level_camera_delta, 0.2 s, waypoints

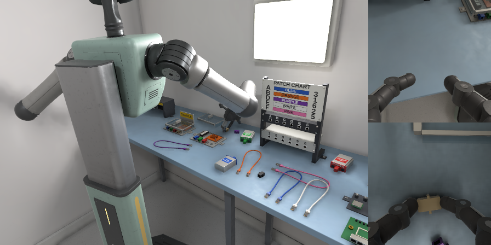R 196 640 1317, -21 93 32, 72 -8 69, 25, tips 0 -23 145, 23 94 136, 0 20 146, -23 97 134. L -484 493 1414, 61 71 35, 49 0 -87, 34, tips 0 27 145, 23 -96 135, 0 -25 147, -23 -100 131. Base. Camera 660, -4 40 91, 100 9 0

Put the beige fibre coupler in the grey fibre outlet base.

R498484498500500500485t500504499i500498501m500495499r500497502 L500500500500500500501t500500500i500496496m500500500r500497497 B500500500
